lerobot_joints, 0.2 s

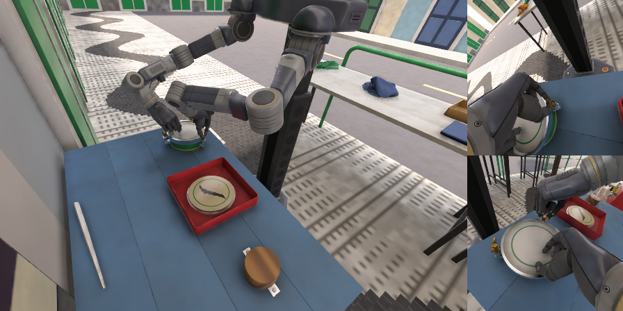R joints 13 65 -76 45 102 -94 -76, 464 -47 66, -32 -13 -94, -39 92 0, 12, tips 19 27 123, 16 65 123, 6 44 73, -10 40 64, -22 39 59. L joints 28 72 -96 81 110 -83 -95, 375 55 80, 0 0 -100, 82 57 0, 4, tips 16 -34 124, 16 -60 125, 6 -44 70, -10 -40 62, -21 -40 55. Torso joints 649. Base. Camera 639 747 577, -40 -66 -64, -88 47 7
{"right_j1.pos": 12.9, "right_j2.pos": 65.0, "right_j3.pos": -75.8, "right_j4.pos": 45.3, "right_j5.pos": 102.3, "right_j6.pos": -94.3, "right_j7.pos": -76.3, "right_grip.pos": 13, "right_thumb_x.pos": 19.4, "right_thumb_y.pos": 27.4, "right_thumb_z.pos": 122.6, "right_index_x.pos": 16.5, "right_index_y.pos": 65.5, "right_index_z.pos": 123.3, "right_middle_x.pos": 6.5, "right_middle_y.pos": 43.7, "right_middle_z.pos": 73.0, "right_ring_x.pos": -9.7, "right_ring_y.pos": 40.4, "right_ring_z.pos": 64.5, "right_little_x.pos": -21.6, "right_little_y.pos": 39.4, "right_little_z.pos": 58.6, "left_j1.pos": 28.4, "left_j2.pos": 71.6, "left_j3.pos": -96.4, "left_j4.pos": 81.5, "left_j5.pos": 109.9, "left_j6.pos": -82.8, "left_j7.pos": -95.3, "left_grip.pos": 4, "left_thumb_x.pos": 16.5, "left_thumb_y.pos": -33.5, "left_thumb_z.pos": 123.5, "left_index_x.pos": 15.6, "left_index_y.pos": -60.5, "left_index_z.pos": 125.1, "left_middle_x.pos": 6.5, "left_middle_y.pos": -44.2, "left_middle_z.pos": 69.6, "left_ring_x.pos": -9.8, "left_ring_y.pos": -40.1, "left_ring_z.pos": 61.7, "left_little_x.pos": -20.9, "left_little_y.pos": -39.9, "left_little_z.pos": 55.5, "t1.pos": 649.4, "forward.pos": 0.0, "left.pos": 0.0, "turn_left.pos": 0.0}

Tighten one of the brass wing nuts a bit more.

{"right_j1.pos": 12.8, "right_j2.pos": 64.4, "right_j3.pos": -76.2, "right_j4.pos": 44.6, "right_j5.pos": 101.8, "right_j6.pos": -93.8, "right_j7.pos": -77.0, "right_grip.pos": 24, "right_thumb_x.pos": 15.4, "right_thumb_y.pos": 20.5, "right_thumb_z.pos": 124.0, "right_index_x.pos": 15.7, "right_index_y.pos": 72.8, "right_index_z.pos": 124.8, "right_middle_x.pos": 6.4, "right_middle_y.pos": 43.8, "right_middle_z.pos": 72.3, "right_ring_x.pos": -9.8, "right_ring_y.pos": 40.4, "right_ring_z.pos": 64.5, "right_little_x.pos": -21.4, "right_little_y.pos": 39.4, "right_little_z.pos": 58.7, "left_j1.pos": 28.0, "left_j2.pos": 71.6, "left_j3.pos": -96.4, "left_j4.pos": 81.1, "left_j5.pos": 109.9, "left_j6.pos": -83.4, "left_j7.pos": -96.0, "left_grip.pos": 0, "left_thumb_x.pos": 14.7, "left_thumb_y.pos": -35.1, "left_thumb_z.pos": 123.4, "left_index_x.pos": 15.8, "left_index_y.pos": -57.7, "left_index_z.pos": 124.7, "left_middle_x.pos": 6.5, "left_middle_y.pos": -44.1, "left_middle_z.pos": 66.6, "left_ring_x.pos": -9.8, "left_ring_y.pos": -41.1, "left_ring_z.pos": 59.7, "left_little_x.pos": -20.9, "left_little_y.pos": -40.9, "left_little_z.pos": 53.5, "t1.pos": 648.8, "forward.pos": 0.0, "left.pos": 0.1, "turn_left.pos": 0.0}
